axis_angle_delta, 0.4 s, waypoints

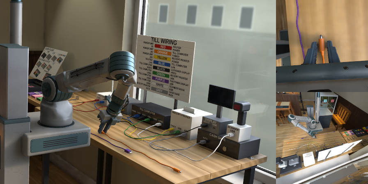R 321 10 837, -9 47 -88, 100 1 -9, 22. Base. Camera -694 -1531 1410, 61 77 -19, 79 -61 7

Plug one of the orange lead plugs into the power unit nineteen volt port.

position: 0.0 0.0 -0.1; rotation: -0.73 0.68 -0.08 0.2; gripper: 0.0
base: 0.0 0.0 0.0
